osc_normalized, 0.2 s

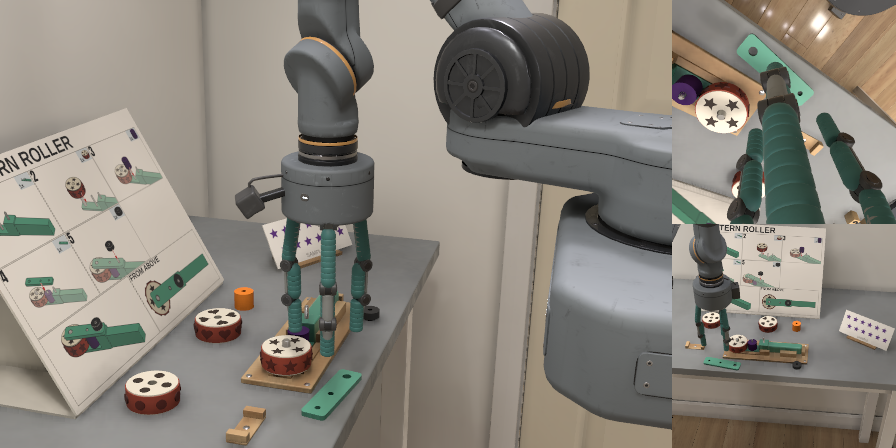R 404 -147 91, 0 0 -100, -98 21 0, 66. Camera 150 729 519, 25 -91 -32, -96 -27 1

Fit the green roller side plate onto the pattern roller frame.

[-0.031, 0.040, -0.058, -0.001, 0.002, 0.030, -0.03]
